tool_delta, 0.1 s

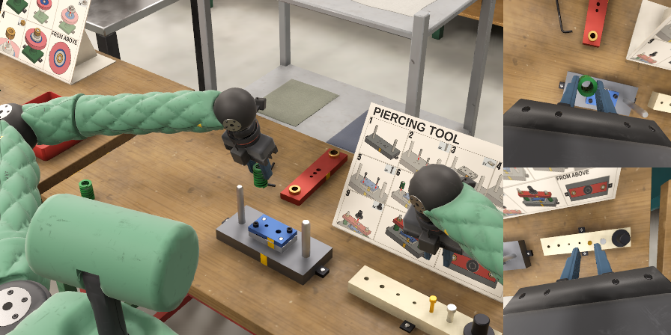R 307 968 1025, 17 95 25, 83 0 -56, 26. L -24 986 1339, 21 94 27, 78 0 -63, 31. Camera 1149, -3 59 81, 100 4 0

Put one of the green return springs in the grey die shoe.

R500500500 L491551480499499502488
